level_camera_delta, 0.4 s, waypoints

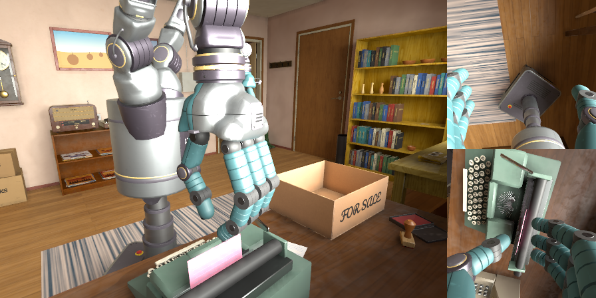R -7 228 437, 0 100 1, 80 1 -60, 41, tips 0 -38 231, 37 32 234, 0 32 234, -37 32 234. L 123 162 1561, 1 100 -1, 48 -1 -88, 202, tips 0 120 232, 37 -117 234, 0 -117 234, -37 -117 234. Camera 495, 0 24 97, 100 2 0

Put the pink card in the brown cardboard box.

R492514488499522500498t500502500i500501500m500501500r500501500 L499500503501500501500
